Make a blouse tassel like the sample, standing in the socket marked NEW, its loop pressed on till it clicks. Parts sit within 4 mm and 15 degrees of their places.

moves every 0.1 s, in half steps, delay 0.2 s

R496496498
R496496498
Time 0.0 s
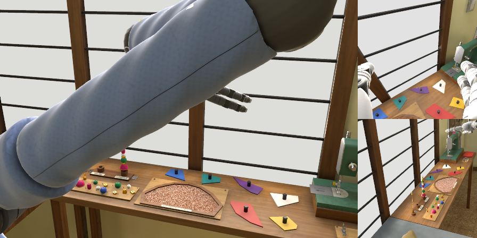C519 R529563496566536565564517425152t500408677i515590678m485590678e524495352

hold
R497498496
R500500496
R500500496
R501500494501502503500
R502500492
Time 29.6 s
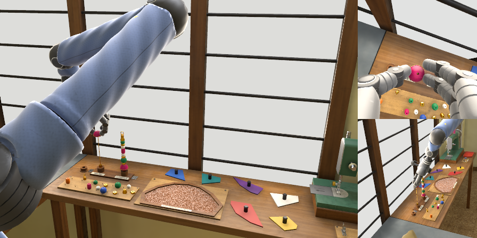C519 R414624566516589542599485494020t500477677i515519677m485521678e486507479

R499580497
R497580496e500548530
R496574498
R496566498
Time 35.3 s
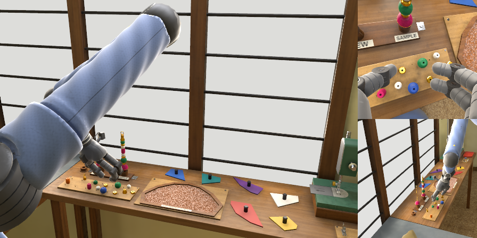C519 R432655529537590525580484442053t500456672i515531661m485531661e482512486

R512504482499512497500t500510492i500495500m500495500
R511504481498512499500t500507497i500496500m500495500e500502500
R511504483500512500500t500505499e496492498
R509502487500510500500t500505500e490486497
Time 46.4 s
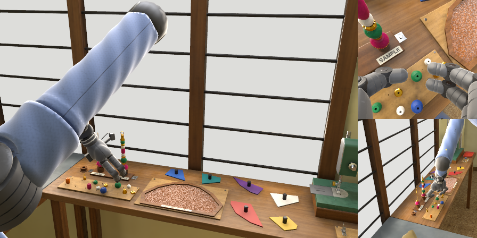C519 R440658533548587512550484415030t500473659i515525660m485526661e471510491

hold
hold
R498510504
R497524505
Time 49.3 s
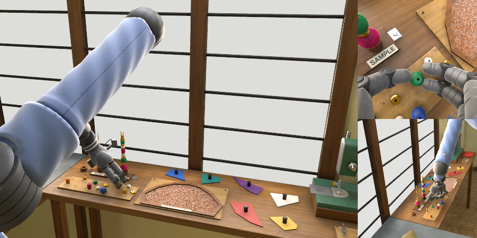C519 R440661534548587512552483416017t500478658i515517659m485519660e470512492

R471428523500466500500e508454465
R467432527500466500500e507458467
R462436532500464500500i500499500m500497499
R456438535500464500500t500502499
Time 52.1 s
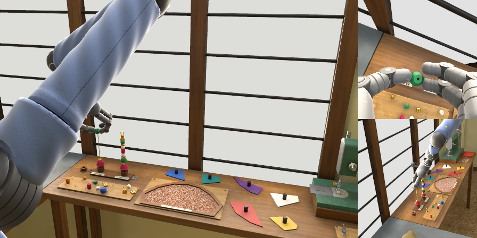C519 R415624568519587546598481497016t500479659i515516659m485518660e475493476

R496556498
R498572499e499544536
R499580497e509564542
R497576496e527584542
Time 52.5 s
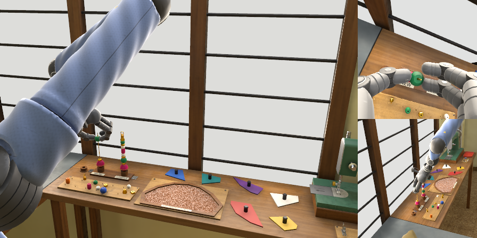C519 R414636567519587546598481497016t500479659i515516659m485518660e475500482

R499564497e526574532
R498544499
R496522498
hold
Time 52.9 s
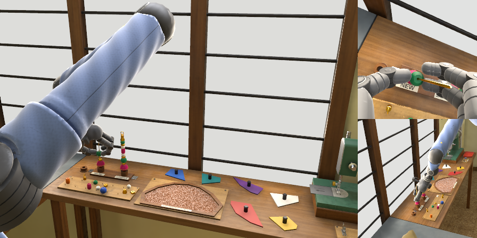C519 R415650567519587546598481497016t500479659i515516659m485518660e478511488

hold
hold
hold
hold
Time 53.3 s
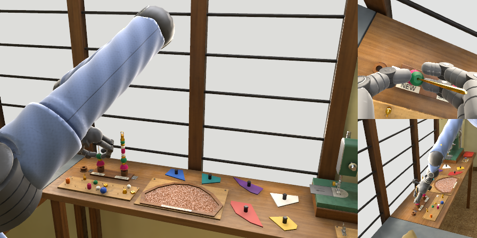C519 R414652567519587547598481497016t500479659i515516659m485518660e478514489

Rm500497499
Rt500501500m500499500
Rt500499500i500501500m500501500
Rt500498500i500503500m500502500
Rt500496500i500504500m500503500
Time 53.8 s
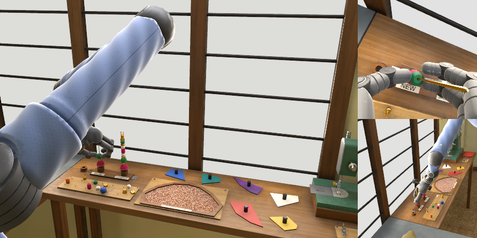C519 R414652567519587547598481497016t500478659i515516659m485519661e478514489

Rt500495500i500505500m500504500
Ri500507500m500505499
hold
Ri500504501
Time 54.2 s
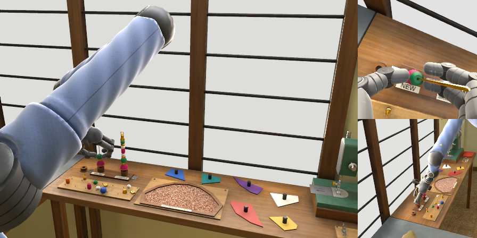C519 R414652567519587547598481497024t500475659i515520659m485522661e478514489

hold
R498496495
R496492477
R498488458500502500500
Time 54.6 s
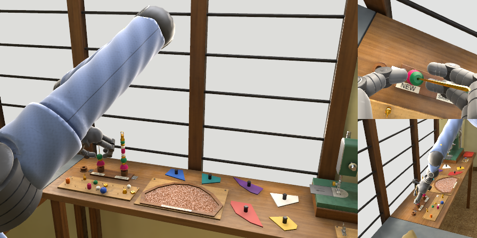C519 R414652567519587547598481497030t500472659i515525660m485525660e478513489

R505486441500510500500
R513488434500520500500
R522496444497528501500
R529500456497534501500e486492504
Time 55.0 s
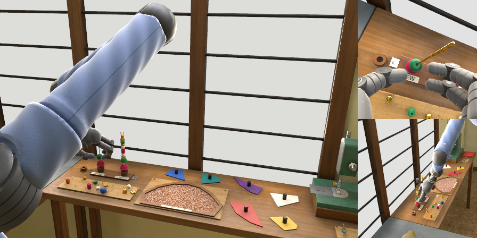C519 R416650557521586546598481492030t500472659i515525660m485525660e479510486

R531504465497538501500e482494508
R531504469497538501500
R532506472498538499500
R532506472498538499500
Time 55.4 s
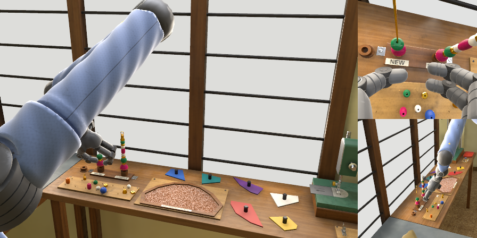C519 R422650548530587539593482468030t500472659i515525660m485525660e476508487

R531506473497538501500
R532506474497538501500
R532506474498538499500
R530506475500536500500e495502504
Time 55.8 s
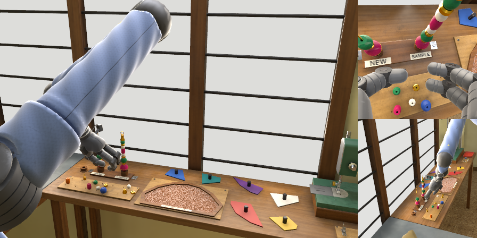C519 R430652542539588528581483443030t500472659i515525660m485525660e476510488

R530504475500536500500e478480499
R531504473497538501500e479478497
R530504475497538501500
R531506473497536501500
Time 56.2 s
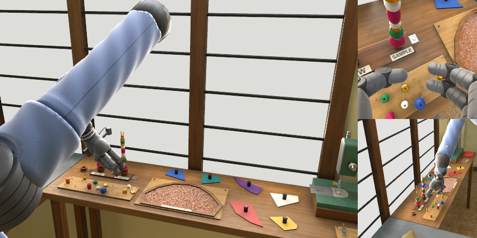C519 R437654537544588518565483426030t500472659i515525660m485525660e474508488

R532508474497536501500
R532506474499538502500
R531504473500538500500e514506496
R529504473498536499500e491484495
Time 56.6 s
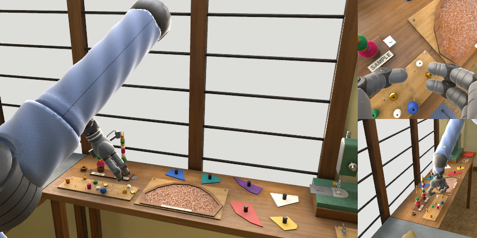C519 R444655531546589504542482411030t500472659i515525660m485525660e476509487

R526504473497536501500e499490493
R528504474499536502500e521508491
R530504478499534502500
R525504480499530502500
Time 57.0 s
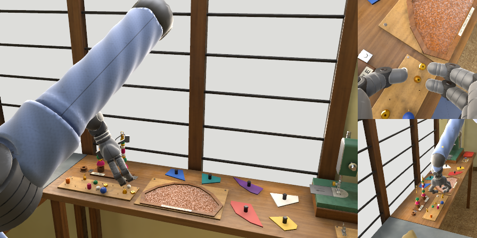C519 R450657525545589491516482403030t500472659i515525660m485525660e477507486

R512502486500518500500
hold
R496496500498500499500
hold
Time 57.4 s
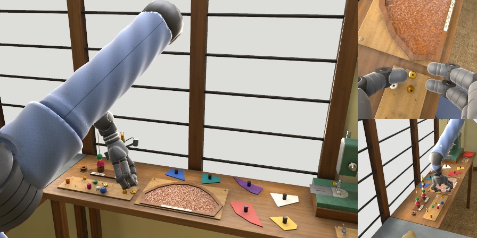C519 R456658521541589482495482402030t500472659i515525660m485525660e483510484

hold
R499498497
hold
R498504499t500504499i500499500m500499500
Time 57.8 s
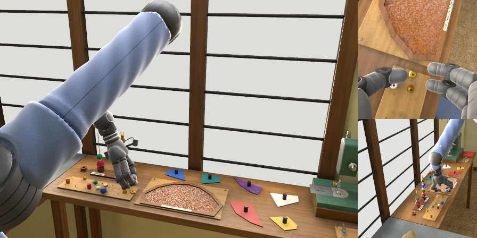C519 R456658521541589481495482402030t500472659i515525660m485525660e483510484

R501518503t500509497i500494498m500494498
R501530503t500503499i500498499m500499499
R499534502t500507497i500494498m500494498
R498528499t500498501i500500501m500500501
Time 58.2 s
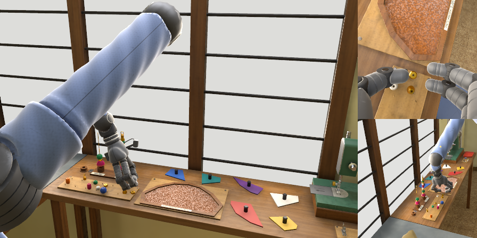C519 R456661522541589481495481402022t500478657i515522659m485522659e483513486

R498520499t500502499i500497499m500497499
R498510499t500497502i500501501m500501501
Ri500501501m500501501
hold
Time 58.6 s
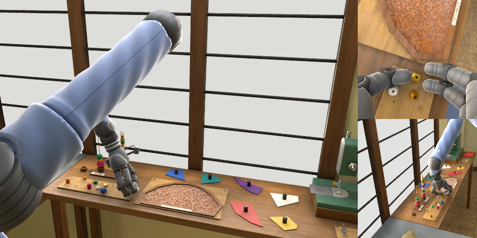C519 R456667522541589481495481402018t500479657i515520659m485520659e483517488

Rt500497502m500502502
hold
Rt500503501i500495500m500496501
R498498499t500504501
Ri500495500
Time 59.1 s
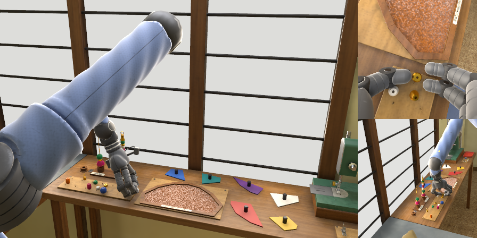C519 R456667522541589481495482402020t500479658i515521660m485521659e483517488

Rt500503500i500495500m500495500
Rt500503500i500495500
Rt500503500i500495500m500496501
Rt500504500i500495500m500496501
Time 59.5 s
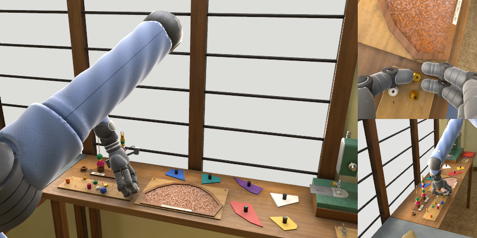C519 R456667522541589481495481402010t500483659i515515660m485517659e483517487

Rt500499500i500495500m500501501
Rt500500499i500500499m500499500
Rt500502498i500500499m500498499
Rt500504498i500499499m500496499
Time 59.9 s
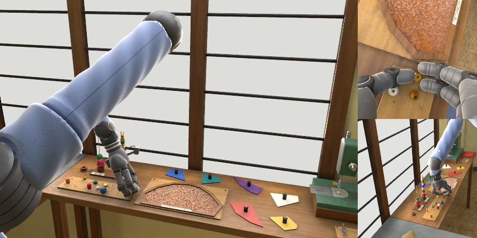C519 R456667522541589481495481402006t500485659i515509660m485516660e483516487

hold
hold
hold
hold
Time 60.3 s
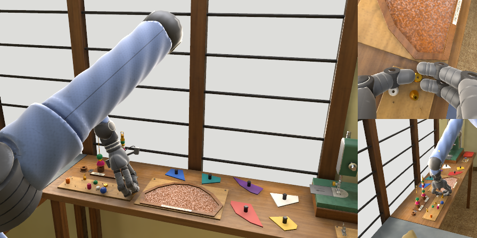C519 R456667522541589481495481402005t500485658i515508659m485516660e483516487

hold
R498490499501498498500
R498472499501492498500e493478492
R492454502501482498500e491462484
R485444506502472501500t500501500i500501501m500497499e488456480
R480444512500466500500e487458482
R477448517500464500500e483462486
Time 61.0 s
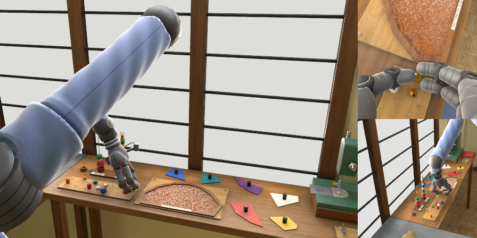C519 R455661523543589486505482402004t500485658i515508659m485516661e481509484

R471452523501464498500t500502499m500497499
R468454526501464498500
R463456525500464500500i500499499m500496498
R462458527500464500500t500503498
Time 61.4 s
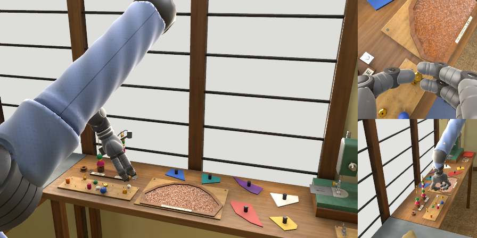C519 R450650527545589498531482407005t500485659i515509660m485516661e476500481

R459458528500464500500
R456460530500464500500t500504498i500499500
R455462532500464500500m500495498e481476489
R454462534500464500500
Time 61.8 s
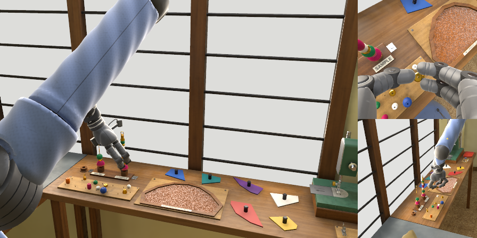C519 R442641534544589510555482418004t500485659i515508659m485516661e472494479

R451462535502462501500
R453462536502462501500
R456464535500464500500
R453466536502464501500
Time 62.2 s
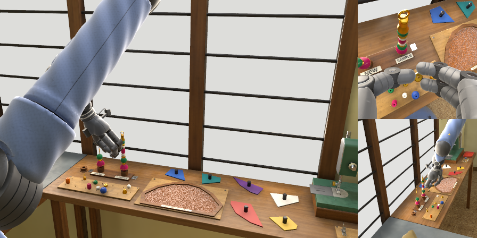C519 R432634542540589522575482437004t500485659i515507659m485516661e469489476

R456468535502464501500e500488488
R460468535502464501500
R462470536502462501500
R464472537502464501500
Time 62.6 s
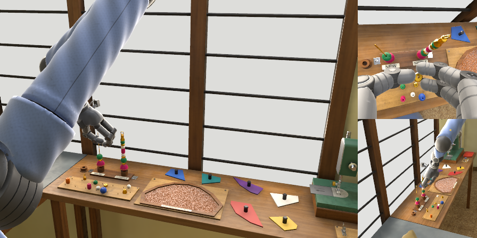C519 R423627551532589531590482459004t500485659i515507659m485516661e467485474

R469476540502464501500
R472478542501464498500
R480484541500466500500
R489492537502470501500e527512497
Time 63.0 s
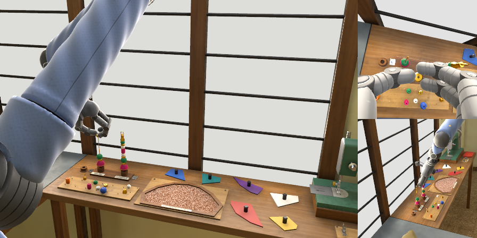C519 R416622560523589539597482485004t500485659i515507659m485516661e470485472

R499496527502480501500
R499498511502490501500
Rt500502499m500495497
Rt500501499i500501500
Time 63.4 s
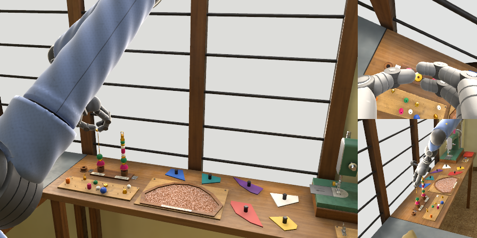C519 R414621567516589542598481503004t500485659i515507659m485516661e472486472

hold
R496498498498500499500t500502499m500496498
R495500497496500495500
R493504496497500494500
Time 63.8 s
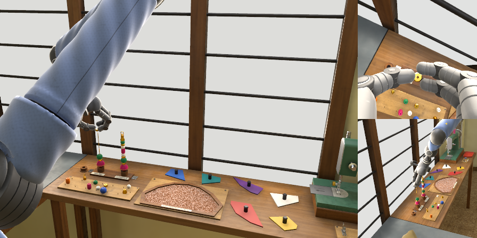C519 R414621567515589543598482504005t500484659i515508659m485515660e473487472

R495512497
R496518498
R498524499e513530518
R498536499e527552531
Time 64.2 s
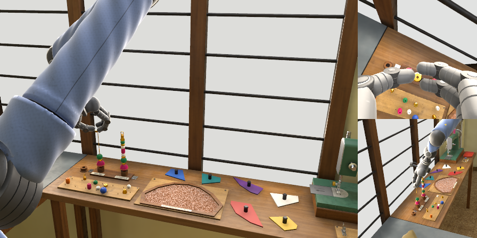C519 R414623567517589541598479504005t500485659i515508659m485515660e470488474

R498556499e527562538
R498570499e524572543
R496576498e530584544
R499566497e523572538
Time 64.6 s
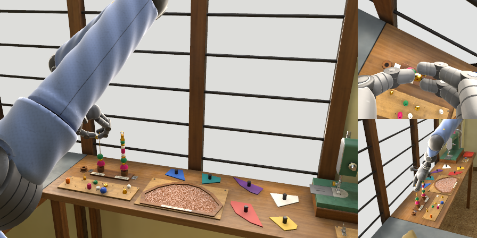C519 R414633567517590541598479505005t500485659i515508659m485515660e475499481

R499546497
R496522498
R496508498
hold
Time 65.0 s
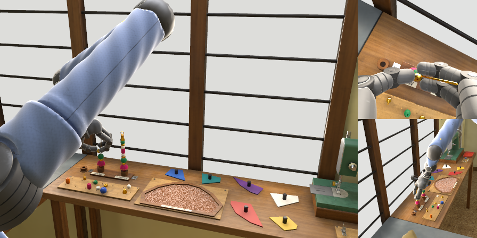C519 R414646567517590541598479505005t500485659i515508659m485515660e477509487

hold
R495492497
R493486496
R491482495
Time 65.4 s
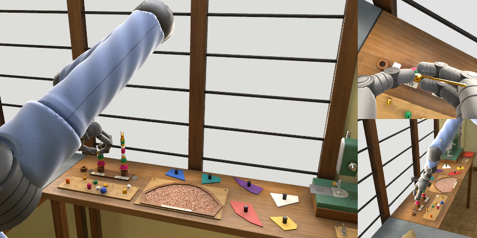C519 R414647567517589541598479505005t500485659i515508659m485515660e477509487

R491484495
R493490496
hold
hold
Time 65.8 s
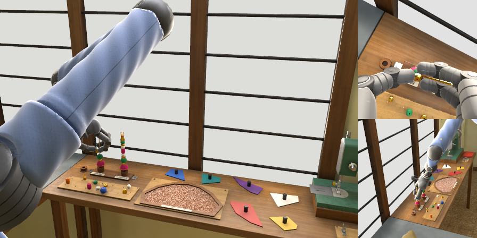C519 R412644566517589541598479505005t500485659i515508659m485515660e477508486

R496478498
R496456498
R497440496
R497434496e504466472
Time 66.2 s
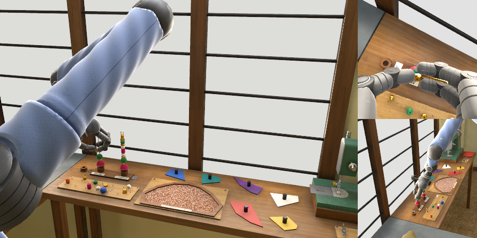C519 R412641566517589541598479505005t500485659i515508659m485515660e477505484

R498432499e501466473
R498432499e501468473
R500434496500504500500
R505442491499508502500
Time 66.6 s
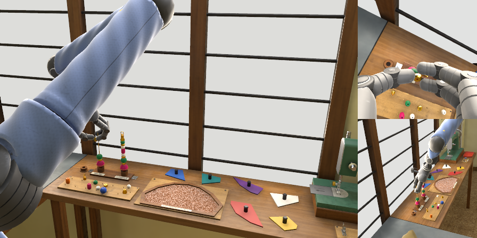C519 R412627566517589541598479505005t500485659i515508659m485515660e477497478

R514478478496518503500
R526520464495528504500
R530544457495534504500
R534550455495536504500
